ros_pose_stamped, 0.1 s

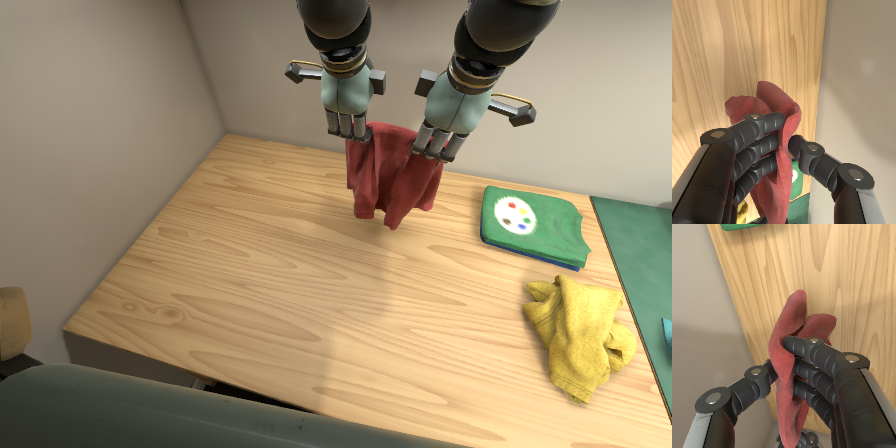R 563 -79 296, 36 5 -93, -92 19 -34, 5, tips 0 -11 144, 23 9 145, 0 12 147, -23 10 146. L 591 54 298, 41 -11 -90, 89 -18 43, 6, tips 0 12 144, 23 -8 146, 0 -12 147, -23 -9 146. Base. Head 10 52. Camera 130 12 600, 60 11 -79, 17 -99 0
right_pose: {position: {x: 0.5633, y: -0.0790, z: 0.2962}, orientation: {x: -0.630, y: 0.755, z: -0.096, w: 0.158}}
right_gripper: {position: 0.0053}
right_thumb: {thumb_x: 0.0000, thumb_y: -0.0108, thumb_z: 0.1438}
right_index: {index_x: 0.0230, index_y: 0.0088, index_z: 0.1453}
right_middle: {middle_x: 0.0000, middle_y: 0.0121, middle_z: 0.1468}
right_ring: {ring_x: -0.0230, ring_y: 0.0097, ring_z: 0.1459}
left_pose: {position: {x: 0.5906, y: 0.0542, z: 0.2980}, orientation: {x: 0.758, y: 0.615, z: 0.128, w: 0.177}}
left_gripper: {position: 0.0058}
left_thumb: {thumb_x: 0.0000, thumb_y: 0.0118, thumb_z: 0.1438}
left_index: {index_x: 0.0230, index_y: -0.0082, index_z: 0.1459}
left_middle: {middle_x: 0.0000, middle_y: -0.0116, middle_z: 0.1467}
left_ring: {ring_x: -0.0230, ring_y: -0.0092, ring_z: 0.1459}
base: {forward: 0.0000, left: 0.0000, turn_left: 0.000}
head: {pan: 0.173, tilt: 0.906}

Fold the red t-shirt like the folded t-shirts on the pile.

right_pose: {position: {x: 0.5630, y: -0.0825, z: 0.2964}, orientation: {x: -0.629, y: 0.756, z: -0.109, w: 0.145}}
right_gripper: {position: 0.0000}
right_thumb: {thumb_x: 0.0000, thumb_y: -0.0059, thumb_z: 0.1414}
right_index: {index_x: 0.0230, index_y: 0.0072, index_z: 0.1447}
right_middle: {middle_x: 0.0000, middle_y: 0.0062, middle_z: 0.1448}
right_ring: {ring_x: -0.0230, ring_y: 0.0081, ring_z: 0.1446}
left_pose: {position: {x: 0.5912, y: 0.0585, z: 0.2982}, orientation: {x: 0.756, y: 0.617, z: 0.136, w: 0.170}}
left_gripper: {position: 0.0000}
left_thumb: {thumb_x: 0.0000, thumb_y: 0.0066, thumb_z: 0.1419}
left_index: {index_x: 0.0230, index_y: -0.0067, index_z: 0.1449}
left_middle: {middle_x: 0.0000, middle_y: -0.0059, middle_z: 0.1447}
left_ring: {ring_x: -0.0230, ring_y: -0.0065, ring_z: 0.1450}
